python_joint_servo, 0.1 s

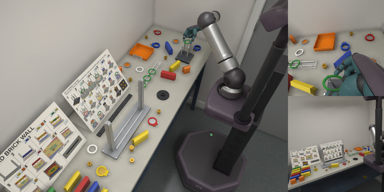R joints 31 59 -48 76 -96 -93 117, 466 -336 155, 1 69 -72, 97 -19 -16, 23, tips 15 20 125, 15 72 125, 6 43 73, -10 40 65, -21 39 58. Torso joints 688. Base. Camera 1 1083 1258, 32 -56 -76, -86 -50 0
arm.servo_j([0.543, 1.024, -0.832, 1.330, -1.675, -1.618, 2.034])
arm.gripper.move(0.023)
arm.move_thumb(0.015, 0.020, 0.125)
arm.move_index(0.015, 0.072, 0.125)
arm.move_middle(0.006, 0.043, 0.073)
arm.move_ring(-0.010, 0.040, 0.065)
arm.move_little(-0.021, 0.039, 0.058)
torso.move(0.688)
base.move(0.000, 0.000, 0.000)

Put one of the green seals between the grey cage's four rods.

arm.servo_j([0.546, 1.035, -0.823, 1.342, -1.659, -1.602, 2.015])
arm.gripper.move(0.021)
arm.move_thumb(0.015, 0.021, 0.125)
arm.move_index(0.015, 0.071, 0.125)
arm.move_middle(0.006, 0.044, 0.073)
arm.move_ring(-0.010, 0.041, 0.064)
arm.move_little(-0.021, 0.039, 0.059)
